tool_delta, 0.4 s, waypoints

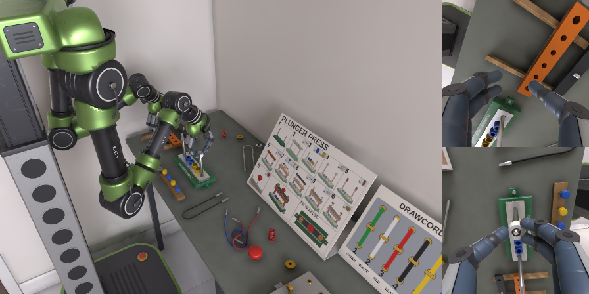R -102 757 1075, -1 100 1, -86 0 -50, 14, tips 0 -17 145, 12 15 146, -12 14 146. L -286 793 1314, 0 100 0, 60 0 80, 35, tips 0 27 145, 12 -26 147, -12 -26 147. Base. Camera 1679, -2 57 82, 100 4 0

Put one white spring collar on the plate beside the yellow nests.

R500500556500500500486t500504498i500496499m500498500 L500500500500500500501t500500500i500500500m500500500 B500500500
